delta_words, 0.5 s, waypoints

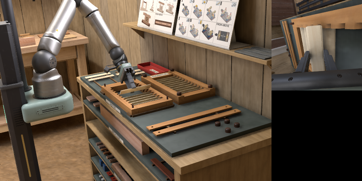R -60 559 1650, 32 65 -69, -27 76 59, 33. Base. Camera 640, -3 33 94, 100 8 0

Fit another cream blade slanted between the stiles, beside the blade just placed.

R left 3 down 7 away 5 tipaway 0 close 33 B500500500
